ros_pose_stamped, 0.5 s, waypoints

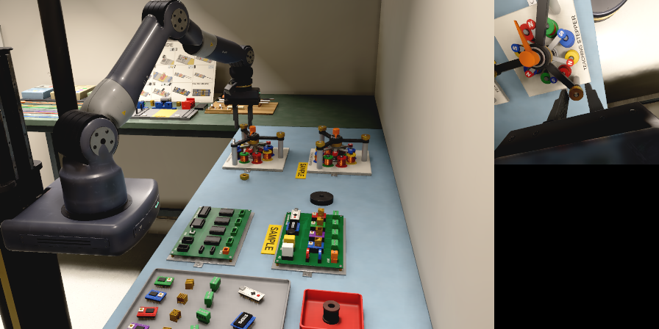R 341 522 92, 1 0 -100, -100 2 -1, 34. Base. Camera 570 -952 540, -14 92 -37, 99 14 -3
pose: {position: {x: 0.3408, y: 0.5223, z: 0.0918}, orientation: {x: -0.700, y: 0.714, z: -0.003, w: 0.001}}
gripper: {position: 0.0337}
base: {forward: 0.0000, left: 0.0000, turn_left: 0.000}

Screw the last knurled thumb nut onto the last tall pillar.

pose: {position: {x: 0.3419, y: 0.5144, z: 0.1147}, orientation: {x: -0.719, y: 0.695, z: -0.003, w: 0.001}}
gripper: {position: 0.0372}
base: {forward: 0.0000, left: 0.0001, turn_left: 0.000}
